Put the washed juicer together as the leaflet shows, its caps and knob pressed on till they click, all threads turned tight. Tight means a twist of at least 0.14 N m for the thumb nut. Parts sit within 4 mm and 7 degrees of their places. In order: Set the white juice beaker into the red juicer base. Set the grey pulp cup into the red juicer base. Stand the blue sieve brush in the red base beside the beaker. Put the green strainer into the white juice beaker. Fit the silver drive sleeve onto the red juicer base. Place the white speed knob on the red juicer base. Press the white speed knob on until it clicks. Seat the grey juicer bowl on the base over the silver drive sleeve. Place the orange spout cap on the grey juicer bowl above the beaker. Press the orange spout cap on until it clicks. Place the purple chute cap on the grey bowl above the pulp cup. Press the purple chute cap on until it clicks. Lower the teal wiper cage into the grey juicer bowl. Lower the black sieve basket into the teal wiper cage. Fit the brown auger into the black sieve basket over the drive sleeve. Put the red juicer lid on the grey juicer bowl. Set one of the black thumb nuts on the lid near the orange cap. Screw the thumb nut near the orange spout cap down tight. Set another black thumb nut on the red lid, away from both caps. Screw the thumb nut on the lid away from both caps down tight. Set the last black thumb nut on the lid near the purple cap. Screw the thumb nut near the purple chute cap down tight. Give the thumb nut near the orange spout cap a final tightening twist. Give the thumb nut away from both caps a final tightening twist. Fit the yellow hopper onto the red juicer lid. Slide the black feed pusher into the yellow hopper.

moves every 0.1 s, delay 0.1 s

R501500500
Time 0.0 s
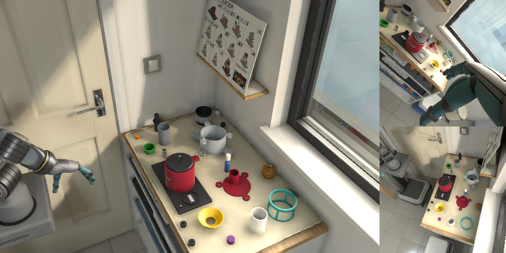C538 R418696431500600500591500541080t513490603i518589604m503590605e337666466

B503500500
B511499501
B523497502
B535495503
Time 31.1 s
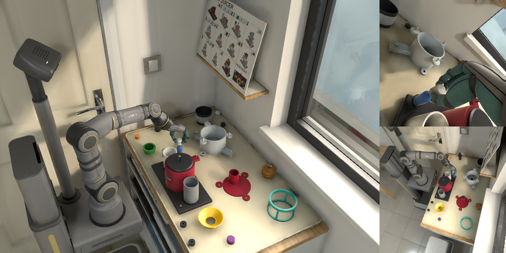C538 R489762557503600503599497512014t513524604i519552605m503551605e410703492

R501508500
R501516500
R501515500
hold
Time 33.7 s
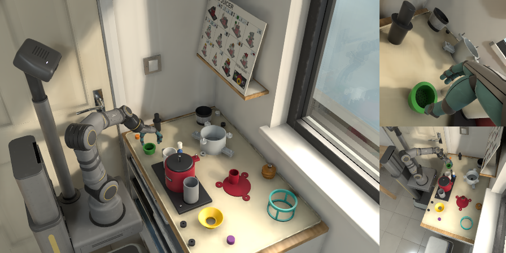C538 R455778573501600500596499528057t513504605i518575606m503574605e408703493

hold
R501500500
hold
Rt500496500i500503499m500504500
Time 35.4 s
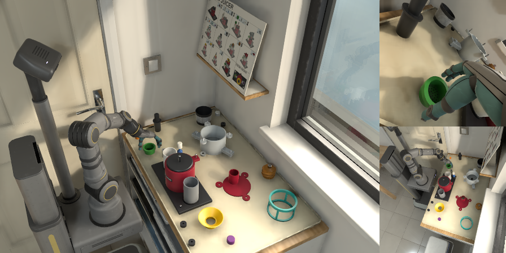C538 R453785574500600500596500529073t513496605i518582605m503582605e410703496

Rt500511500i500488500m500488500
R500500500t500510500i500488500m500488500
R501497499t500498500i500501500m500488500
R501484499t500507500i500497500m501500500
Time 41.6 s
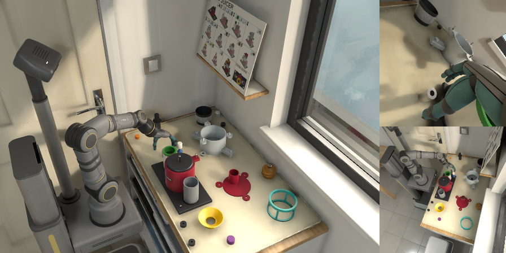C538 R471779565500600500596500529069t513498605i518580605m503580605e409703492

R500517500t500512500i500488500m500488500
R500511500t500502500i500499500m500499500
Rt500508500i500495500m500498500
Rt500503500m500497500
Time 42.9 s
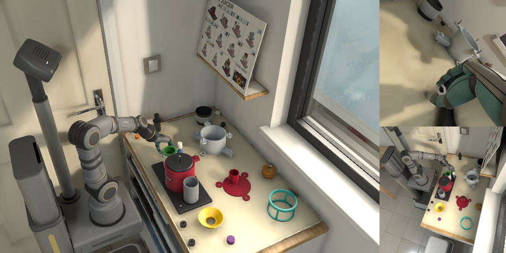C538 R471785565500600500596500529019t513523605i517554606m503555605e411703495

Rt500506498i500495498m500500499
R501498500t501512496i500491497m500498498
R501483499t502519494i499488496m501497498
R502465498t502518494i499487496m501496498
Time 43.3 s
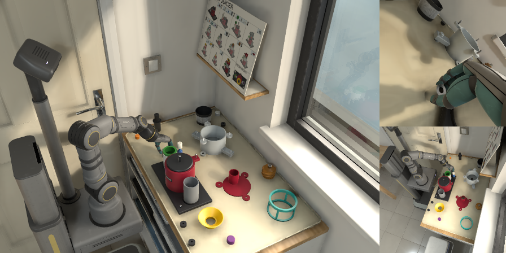C538 R471785565500600500596500529016t513523605i518553605m503551605e411703495

R503448495
R505440491
R509438484e492503479
R514441476t502516495m500495498
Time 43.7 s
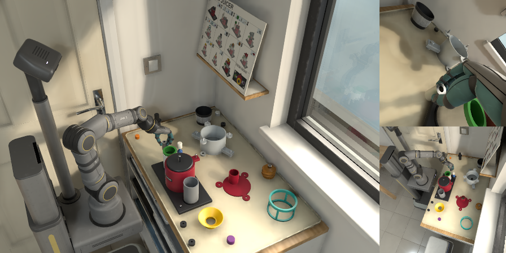C538 R472769564500600501596499529014t513525604i518553606m504551605e407704489

R519448467
R523455459
R525462452
R526469448
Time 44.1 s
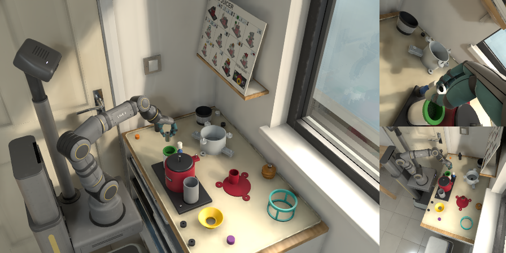C538 R476751555500600501596500529014t513525604i518553606m504551605e404705482

R525478444
R524485442
R520495447
R516503456
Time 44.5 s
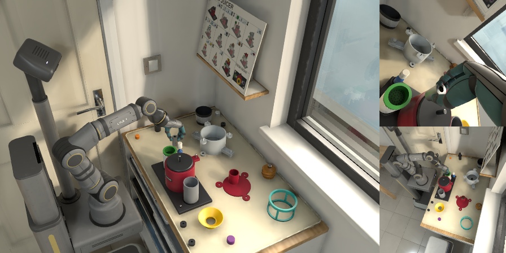C538 R486740534500600501596500529014t513525604i518553606m504551605e401707476

R510506474499500500500
R505503488
R502501498
hold
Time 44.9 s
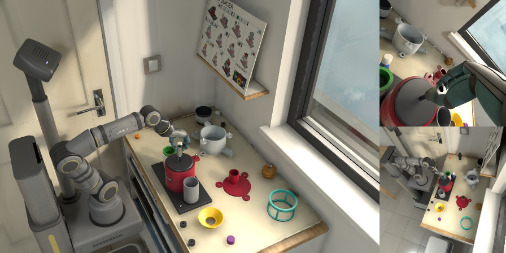C538 R490741522500600500596500529014t513525604i518553606m504551605e399709474

hold
R500502500503500499500
R500505500506500499500
R500508500506500499500
R500510500
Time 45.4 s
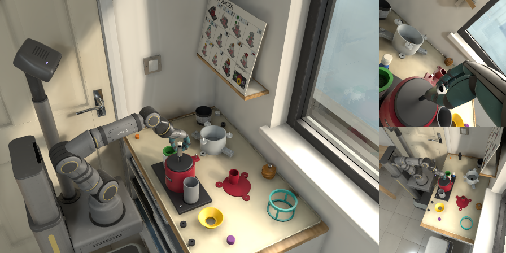C538 R490742522501600503596498529014t513525604i518553606m504551605e398709473

hold
hold
R501501500
Rt503516495i499486495m500496499
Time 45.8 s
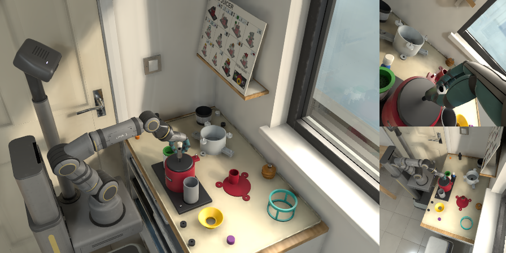C538 R490745522502600506596497529014t513525604i518553606m504551605e397710472

hold
R501501500
R501506500
R501512500
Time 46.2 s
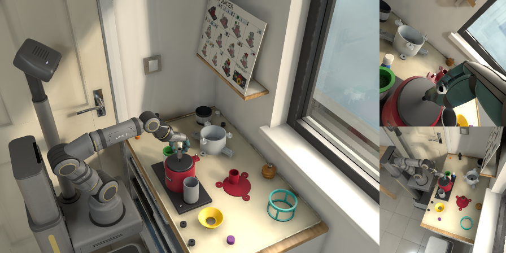C538 R490745522502600506596497529014t514525604i517553606m503551605e397710472

R501515500
R501515500e500503496
R500510500e500502496
R500505500501500500500
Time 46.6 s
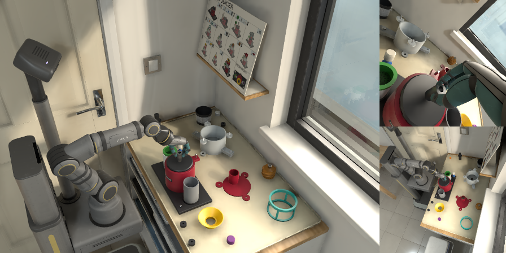C538 R490750522502600506596497529014t514525604i517553606m503551605e397710471

hold
hold
hold
R501501500t500508498i500493498m500498499
R501502500t500501500i500499500m500499500
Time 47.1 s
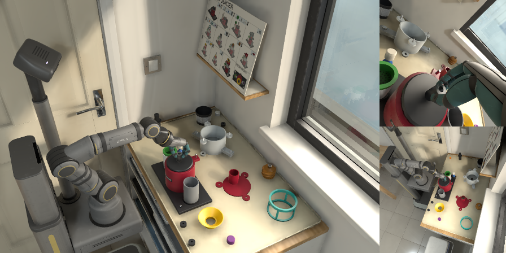C538 R490751522502600507596496529014t514525604i517553606m503551605e397711470

Rt500499500i500501500m500501500
Rt500499500i500502500m500502500
Rt500498500i500502500m500503500
R501498501t500498500i500503500m500503500
R502487501t500492499i500509499m500510500
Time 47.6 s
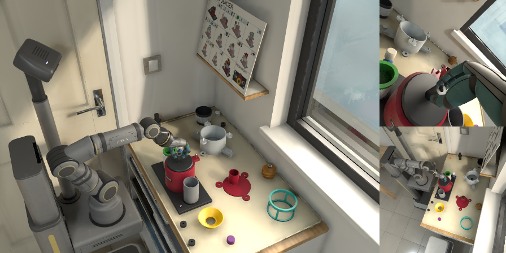C538 R490751522502600507596496529019t514522605i517555606m503553605e397711470

R503476504500501500500t500493500
R511475517502503501500t499495500i500506499m500508500
R520483530505506502500i500502500
R524496535505506502500
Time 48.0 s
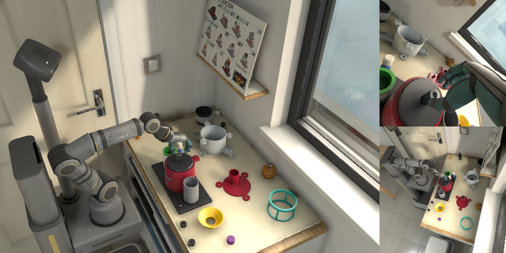C538 R491745524502600507596496527034t513516605i517563605m503562605e399709472

R522504530505506502500
R514506518
hold
hold
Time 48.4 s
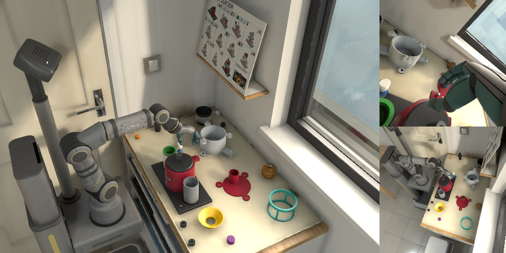C538 R498745535499599513598498521035t513515605i517563605m503563605e406705481

hold
hold
R501496500e500496498
R501488500e500489499
R501479500e500481499
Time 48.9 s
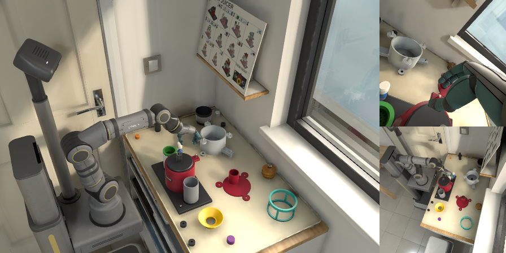C538 R499745535500599513598498520035t513515605i517563605m503563605e407705481

R501472500e500476500
R501470500e500474500
R501471500e500474500
R501473500e500475500
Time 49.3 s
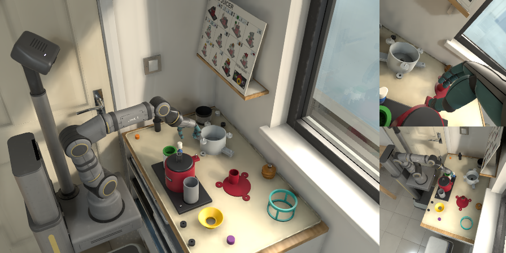C538 R499737536500599513598497520035t513515605i517563605m503563605e407697481

R501476500e500476500
R501477499e499476500
R501477499e499476499
R501477500e499476499
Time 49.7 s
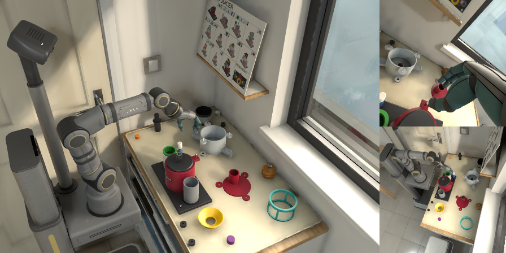C538 R499726536500599513598498520035t513515605i517563605m503563605e407688481

R501482500e499476499
hold
hold
hold
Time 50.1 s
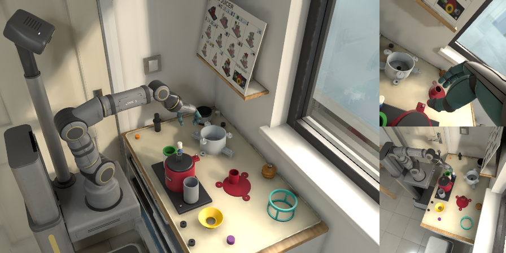C538 R499720535500599513598498520035t513515605i517563605m503563605e407680481

hold
hold
B500501500
B501509500
B502523500
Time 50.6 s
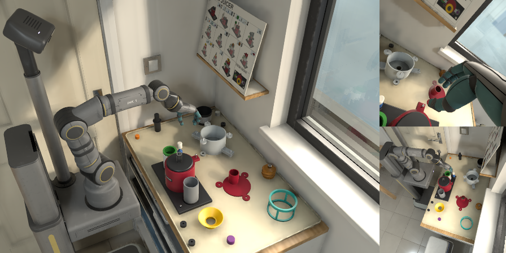C538 R499720535500599513598498520035t513515605i517563605m503563605e407680481

B504538499
B505549499
B506555499
B505555499
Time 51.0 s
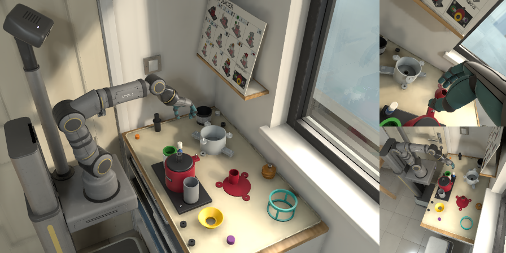C538 R494720548500599513598498520035t513515605i517563605m503563605e402680494

B505549499
B504537500
B502522500
R502500497
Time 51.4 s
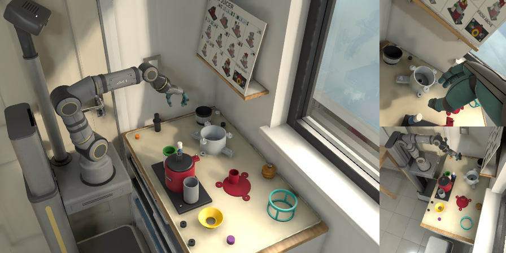C538 R486720568500599513598497520035t513515605i517563605m503563605e394680513

hold
hold
hold
hold
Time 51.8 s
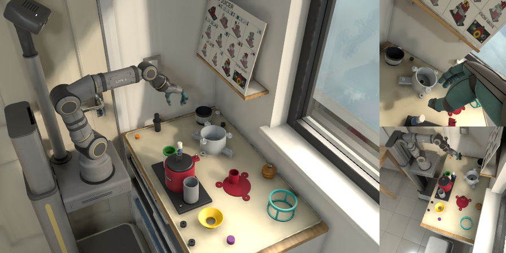C538 R486720569500599513598498520035t513515605i517563605m503563605e393680515

hold
hold
R506508514501502501500
R511517528503503501500
R516525543504505501500
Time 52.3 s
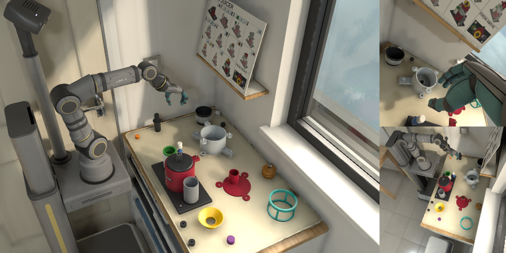C538 R486720569500599513598498520035t513515605i517563605m503563605e394680516

R517527548504505501500
R518528551504505501500
R519527552505505501500
R523526551506506501500
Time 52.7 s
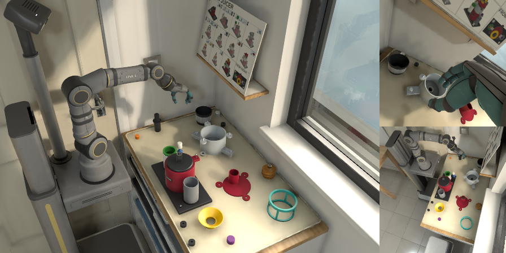C538 R491729587499598518599499513035t513515605i517563605m503563605e402678527

R526525550506506501500
R531525547506506501500
R534525545506506500500
R537526543506507500500
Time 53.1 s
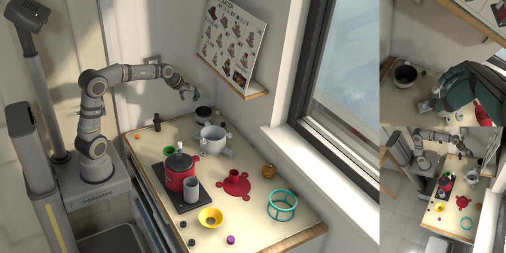C538 R499738603498597523600500507035t513515605i517563605m503563605e414680542

R538526541507507500500
R539528539507508500500
R539529537508508500500
R538532535508508500500
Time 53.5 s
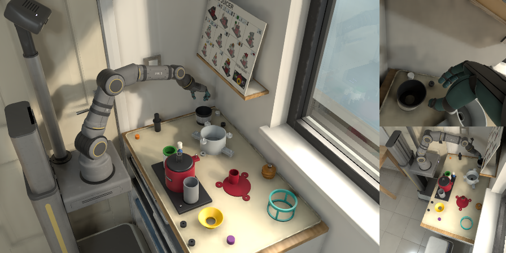C538 R513748621500595532600501497035t513515605i517563605m503563605e426688557

R537535534508508499500
R534538533508508499500
R531541532508508499500
R527545531507508499500
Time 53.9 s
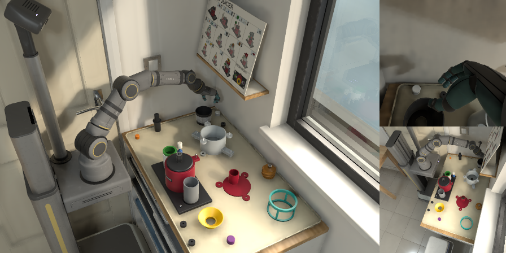C538 R526761634503592540599502487035t513515605i517563605m503563605e437703568

R524547528506507499500
R517543521505505499500
R510536513
R504521506502501499500
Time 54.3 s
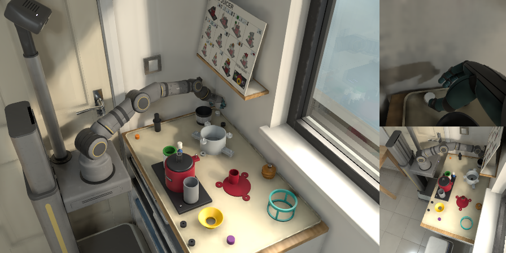C538 R535777644507589546598503479035t513515605i517563605m503563605e445725576

R502510502
hold
R501499499
hold
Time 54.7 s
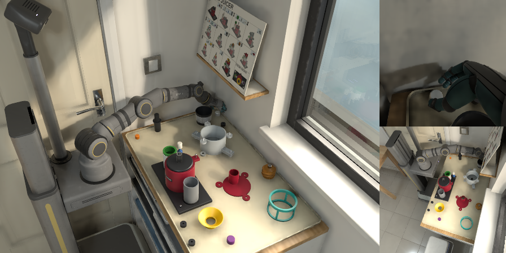C538 R536783646508588547598503478035t513515605i517563605m503563605e447731576

hold
hold
hold
R500498499
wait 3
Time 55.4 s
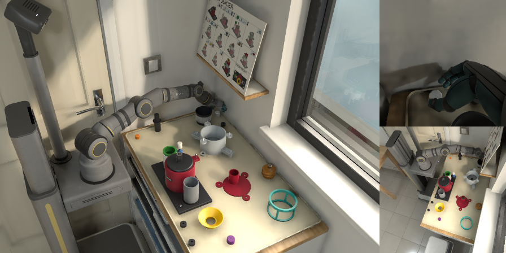C538 R536783646508588547598503478035t513515605i517563605m503563605e447731576

R501505499
R501510499
R501514499
R501513499
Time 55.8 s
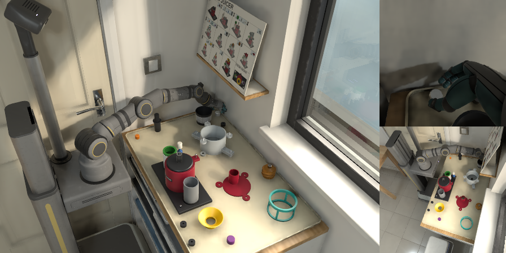C538 R536784646508588547598503478035t513515605i517563605m503563605e447732576

R501508499
hold
hold
hold
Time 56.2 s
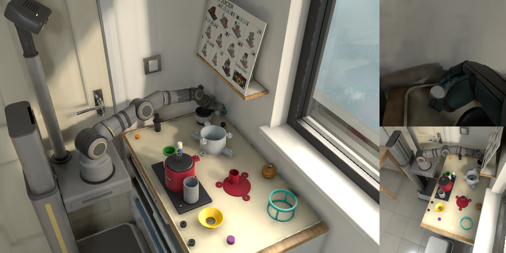C538 R536788646508588547598503478035t513515605i517563605m503563605e447734576

R500501499t500504500i500497500m500497500
R500502499t500510500i500491500m500492500
R500502499t500513500i500488500m500488500
Rt500512500i500488500m500488500
Rt500502499i500499499m500501500
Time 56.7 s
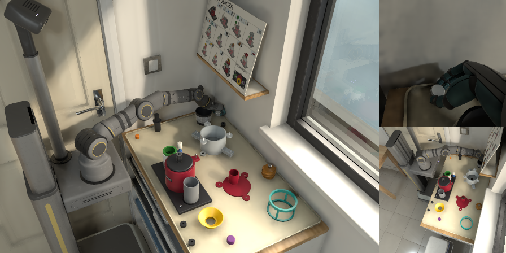C538 R536788646508588547598503478023t513521605i518558606m503557605e447734577

R499498499t501507497i500497498
R499483498t501512496i500495497m501501498
R499465494t501509497
R497450485500499499500t501509498i499492498m500496499
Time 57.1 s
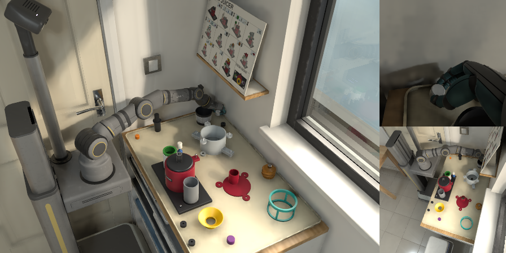C538 R536787646508588547598503478023t513523604i518558605m503558606e447733577

R495446473m500496499
R493448461501498499500t501510498i499491498
R493454452501498499500t501511497
R493462445501497500500
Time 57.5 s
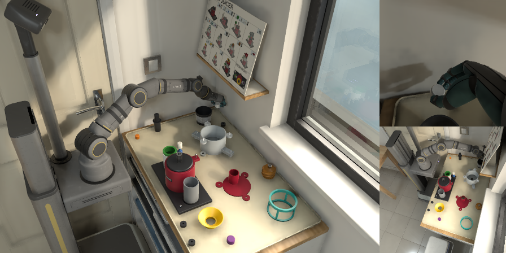C538 R535769638509587548598501479022t513522604i518557605m503557605e443714572

R493468441500498500500
R493474438500498500500
R494478437
R494482435500499500500
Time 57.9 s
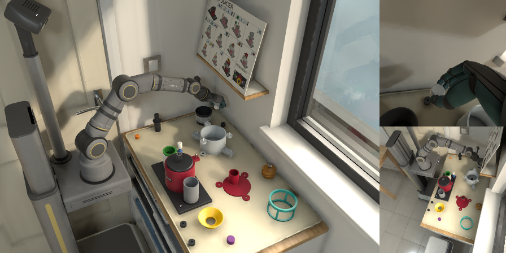C538 R532756615508587549598500483022t513522604i518557605m503557605e437696558

R494485435
R493487434
R493489434500500500500
R492490434
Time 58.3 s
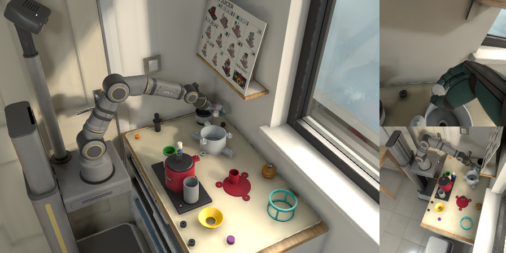C538 R530751594508587549599500483022t513522604i518557605m503557605e432686544

R491491434
R490491434500501500500
R489492434
R488493434500502500500
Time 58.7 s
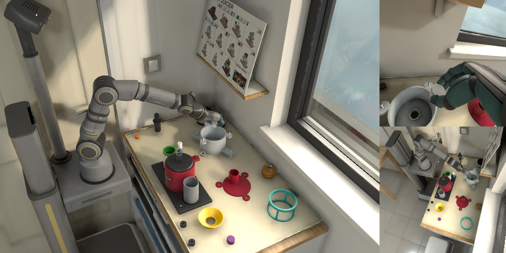C538 R526747568509586550598500482022t513522604i518557605m503557605e425682532

R487493435500502501500
R485493435500502501500
R483493435499502501500
R482494436499503501500
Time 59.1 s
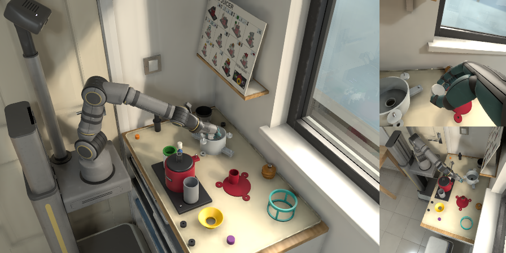C538 R522745547510586550598500480022t513522604i518557605m503557605e418679528

R480494437499504501500
R478494438500504501500
R476494438499504501500
R474496439499504501500
